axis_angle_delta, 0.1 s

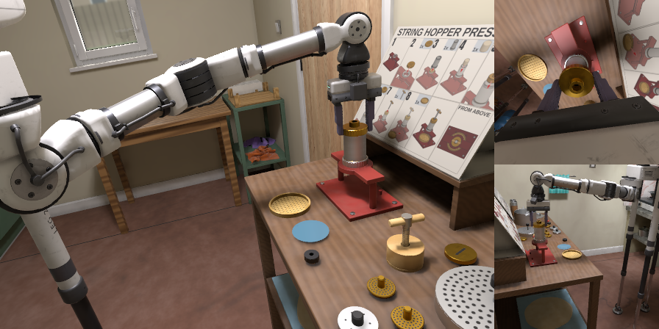R 850 277 193, 0 0 -100, 100 -3 0, 59. Base. Camera 593 -474 467, -2 92 -40, 99 -5 -15

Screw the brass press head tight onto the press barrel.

position: 0.1 0.1 0.0; rotation: 0.01 0.01 -1.00 28.0; gripper: 4.9
base: 0.0 0.0 0.0
